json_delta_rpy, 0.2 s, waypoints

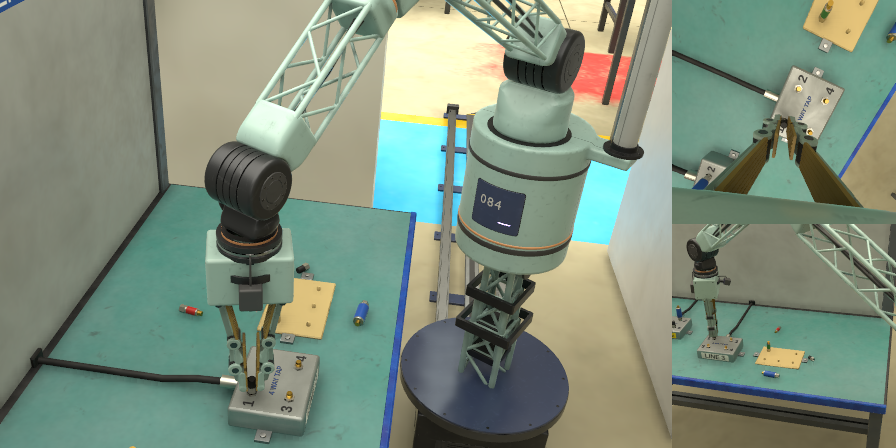R 997 -4 962, 0 0 -100, -69 72 0, 12. Base. Camera 1625 582 1771, -69 -49 -53, -60 80 5

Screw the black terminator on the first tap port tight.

{"arm": {"position": {"x": -0.7, "y": 0.5, "z": 0.1}, "rotation": {"roll": 0.0, "pitch": -0.1, "yaw": -21.0}, "grip": 0.00}, "base": {"forward": -0.2, "left": -0.1, "turn_left": 0.0}}
